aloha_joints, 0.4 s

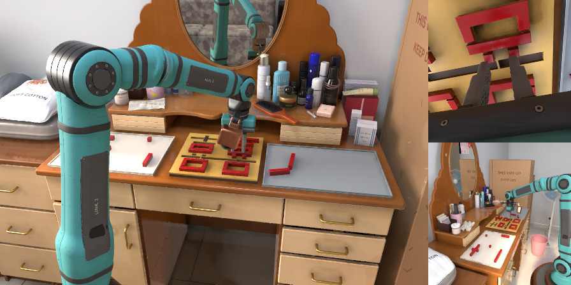R joints 34 5 109 0 66 149, 577 -341 59, 0 0 -100, -4 -100 0, 26. Camera -554 -416 696, 87 12 -48, 13 -99 -2
[0.585, 0.086, 1.898, 0.002, 1.154, 2.595, 0.24]

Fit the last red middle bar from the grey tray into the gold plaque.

[0.707, 0.184, 1.749, 0.003, 1.210, 2.389, 0.24]
